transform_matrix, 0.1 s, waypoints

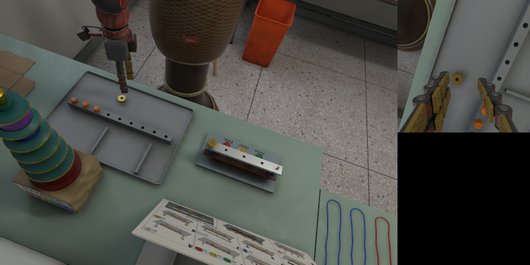R 472 -184 124, -1 1 -100, 99 14 -1, 43. Base. Camera 1016 -1 743, -53 8 -84, -6 99 13
matrix: -0.137 0.990 -0.009 0.472 0.990 0.137 0.010 -0.184 0.011 -0.008 -1.000 0.124; gripper: 0.043
base: 0.000 0.000 0.000

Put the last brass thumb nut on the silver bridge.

matrix: -0.397 0.918 -0.004 0.463 0.918 0.397 0.005 -0.201 0.007 -0.002 -1.000 0.109
base: 0.001 0.001 0.000
